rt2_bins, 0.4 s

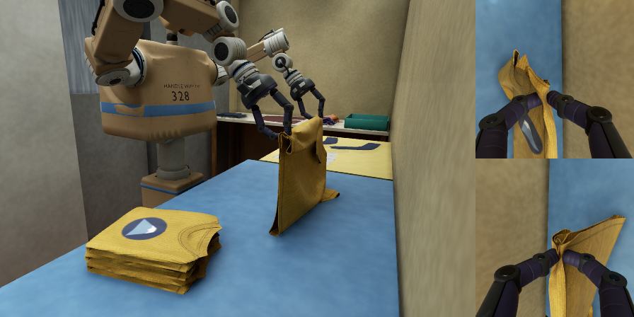R 518 -200 1064, 65 1 -76, -76 -1 -65, 1, tips 0 -2 144, 0 16 145. L 508 221 1066, 66 1 -75, 75 1 66, 0, tips 0 -2 143, 0 -18 144. Base. Camera 719 -834 1169, -44 86 -26, 89 46 2

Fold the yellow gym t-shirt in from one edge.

0 123 128 123 128 128 128 255 128 128 128 128 128 128 124 127 123 127 130 126 255 128 128 128 128 128 128 128 128 128
